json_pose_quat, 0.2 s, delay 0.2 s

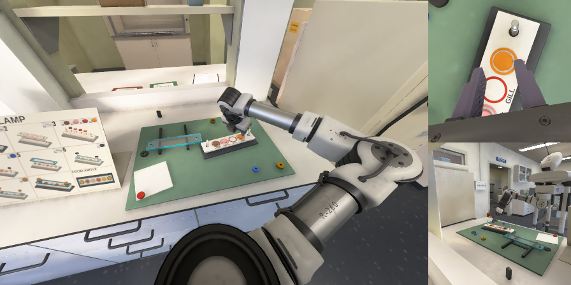R 751 -88 84, 36 -27 -89, -59 -81 1, 34. Base. Head 3 46. Camera 251 4 517, 70 3 -71, 5 -100 0
{"arm": {"position": [0.751, -0.088, 0.084], "rotation": [0.074, 0.926, -0.300, 0.219], "gripper": 0.034}, "base": [0.000, 0.000, 0.000], "head": [0.047, 0.795]}

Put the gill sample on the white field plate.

{"arm": {"position": [0.689, -0.008, 0.100], "rotation": [0.061, 0.936, -0.266, 0.222]}, "head": [0.050, 0.795]}
